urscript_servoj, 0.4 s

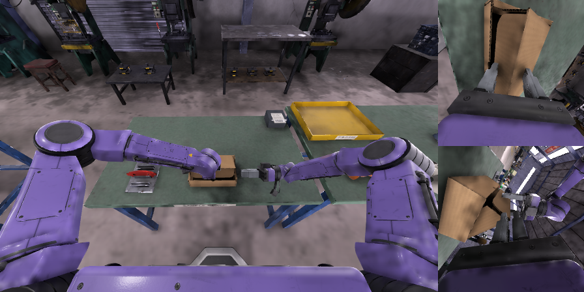R joints 100 34 20 91 -152 87 42, 451 -109 132, -2 100 0, -70 -1 72, 13. L joints 102 24 62 113 -95 -78 31, 479 40 122, 43 0 -90, 90 1 43, 54. Torso joints 816. Base. Head 0 50. Camera 126 0 708, 64 0 -77, 0 -100 0
servoj([1.7422, 0.5933, 0.3549, 1.5830, -2.6515, 1.5200, 0.7289]) # right
rq_move(220) # right
servoj([1.7736, 0.4171, 1.0801, 1.9781, -1.6641, -1.3564, 0.5469]) # left
rq_move(109) # left
set_torso([0.816])
set_base([0.000, 0.000, 0.0000])
set_head([0.0017, 0.8728])

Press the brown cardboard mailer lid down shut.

servoj([1.7407, 0.5914, 0.3557, 1.5797, -2.6509, 1.5208, 0.7307]) # right
servoj([1.7572, 0.4006, 1.0391, 2.0053, -1.7913, -1.3666, 0.6500]) # left
set_head([0.0040, 0.8725])
